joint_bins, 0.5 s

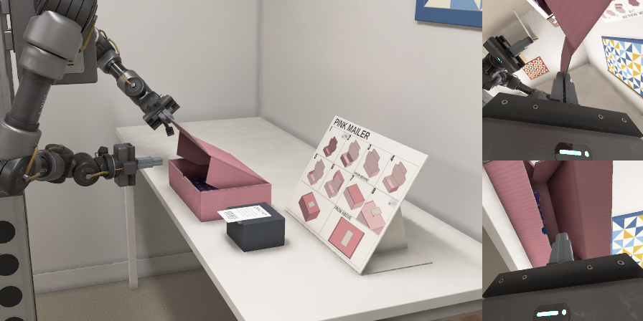R joints -27 3 -57 100 46 19 -99, 302 -12 916, 99 15 -3, 3 0 100, 0. L joints 39 56 -88 107 0 39 1, 370 130 1003, 3 -100 0, 78 2 63, 2. Torso joints 869. Base. Camera -32 -1623 1412, 33 90 -29, 94 -34 1

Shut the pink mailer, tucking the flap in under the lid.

128 128 128 128 128 128 128 0 128 127 135 126 123 129 162 7 128 128 128 128
